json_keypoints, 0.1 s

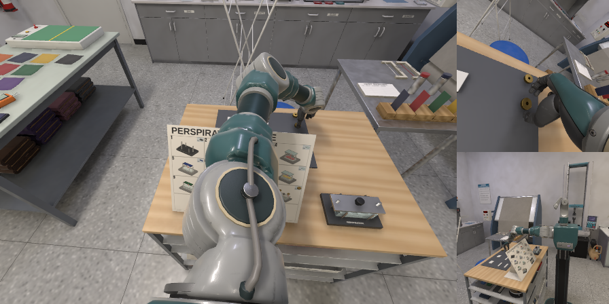R -227 -789 38, -1 0 -100, -33 -94 1, 44, tips 15 18 124, 24 76 125, 6 76 125, -10 40 66, -21 39 59. Base. Head -86 50. Camera 54 -84 640, 5 -64 -77, -100 -7 0
{"arm": {"points": [-225.7, -789.0, 157.8, -216.7, -759.1, 37.6, -237.6, -819.2, 38.0], "thumb": [14.7, 17.7, 124.1], "index": [23.7, 76.1, 125.2], "middle": [6.1, 76.5, 125.1], "ring": [-10.2, 40.1, 65.8], "little": [-21.4, 38.8, 59.1]}, "base": [0.0, 0.0, 0.000], "head": [-1.498, 0.874]}

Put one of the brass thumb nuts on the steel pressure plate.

{"arm": {"points": [-225.2, -789.2, 143.4, -216.4, -759.3, 23.2, -237.4, -819.6, 23.7], "thumb": [14.8, 17.4, 124.1], "middle": [6.0, 76.8, 125.0], "ring": [-10.2, 40.1, 65.3], "little": [-20.4, 38.5, 58.9]}, "base": [-0.1, 0.0, 0.000], "head": [-1.496, 0.874]}
